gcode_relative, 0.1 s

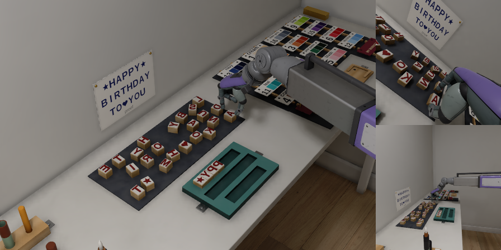R 820 -68 857, -1 0 -100, 99 15 -1, 18, tips 15 22 122, 15 73 123, 6 36 87, -9 31 78, -19 32 70. Base. Camera 38 776 1743, 58 -51 -64, -67 -74 -2

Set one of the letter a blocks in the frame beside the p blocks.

G91 G1 X1.5 Y-2.6 Z-1.2 A0.0 B0.0 C0.0 S17.4
